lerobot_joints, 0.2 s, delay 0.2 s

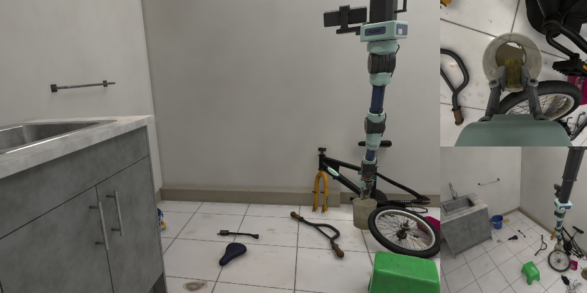R joints 56 10 21 0 -15 163, 162 -241 218, 16 -23 -96, -63 -77 8, 28. Torso joints 21. Base. Camera -685 1766 1072, 72 -65 -22, -68 -73 -7
{"j1.pos": 56.0, "j2.pos": 10.1, "j3.pos": 21.2, "j4.pos": -0.1, "j5.pos": -14.9, "j6.pos": 162.9, "grip.pos": 29, "t1.pos": 21.3, "forward.pos": 0.0, "left.pos": 0.0, "turn_left.pos": 0.0}

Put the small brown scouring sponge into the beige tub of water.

{"j1.pos": 56.0, "j2.pos": 10.1, "j3.pos": 21.1, "j4.pos": -0.1, "j5.pos": -14.9, "j6.pos": 162.9, "grip.pos": 69, "t1.pos": 21.3, "forward.pos": 0.2, "left.pos": 0.2, "turn_left.pos": 0.0}
